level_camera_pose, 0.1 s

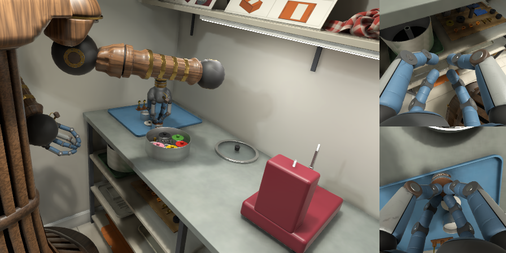R -94 610 1362, 0 100 0, -92 0 38, 10, tips 0 -14 178, 15 0 178, 0 15 179, -14 -1 179. L -473 733 1217, 84 49 23, 52 -60 -61, 29, tips 0 25 178, 24 0 178, 0 -24 178, -24 0 178. Base. Camera 1495, 5 42 91, 99 -12 0
R477652591500600500408500538010t500500500i500500500m500500500r500500500 L382683554584549523552440439029t500500500i500500500m500500500r500500500 B500500500

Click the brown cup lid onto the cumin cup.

R477646591500600500408500538000t500512493i483500490m499482489r519501489
